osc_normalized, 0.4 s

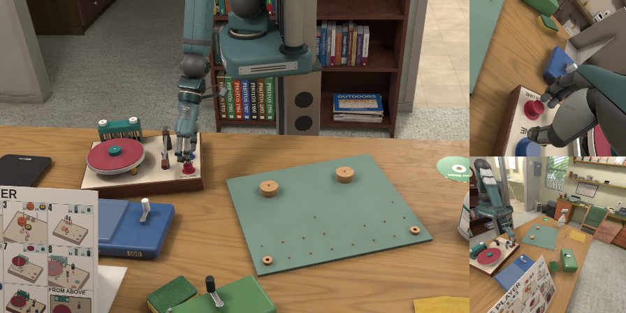R 282 454 91, 6 -2 -100, 38 92 1, 43, tips 15 18 124, 24 76 125, 6 76 125. Base. Camera 214 1697 924, -4 -82 -57, -99 9 -6

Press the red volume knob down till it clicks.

[-0.008, -0.058, -0.080, 0.034, 0.088, -0.136, 0.08, 0.000, 0.000, 0.000, 0.000, 0.000, 0.000, 0.000, 0.000, 0.000, 0.000, 0.000, 0.000]
